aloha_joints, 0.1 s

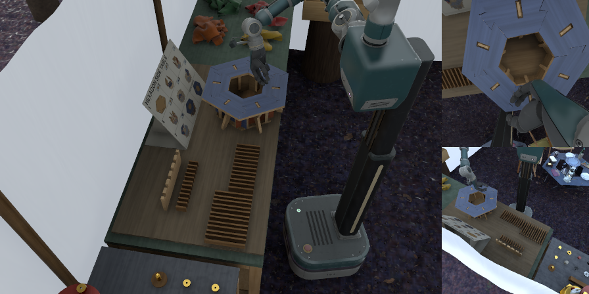R joints 49 89 -74 110 109 -72 76, 316 -297 1041, -40 80 -44, 19 -40 -90, 24, tips 15 27 124, 23 66 126, 6 66 125, -10 40 65, -22 40 58. Torso joints 860. Base. Camera 570 966 2191, -3 -63 -78, -100 9 -4
[0.856, 1.560, -1.284, 1.915, 1.896, -1.260, 1.330, 0.25, 0.015, 0.027, 0.124, 0.023, 0.066, 0.126, 0.006, 0.066, 0.125, -0.010, 0.040, 0.065, -0.022, 0.040, 0.058, 0.860, 0.000, 0.000, 0.000]

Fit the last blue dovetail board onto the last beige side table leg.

[0.901, 1.607, -1.226, 2.044, 1.815, -1.329, 1.481, 0.25, 0.015, 0.026, 0.125, 0.023, 0.066, 0.126, 0.006, 0.065, 0.125, -0.010, 0.040, 0.066, -0.021, 0.040, 0.059, 0.860, 0.000, 0.000, 0.001]
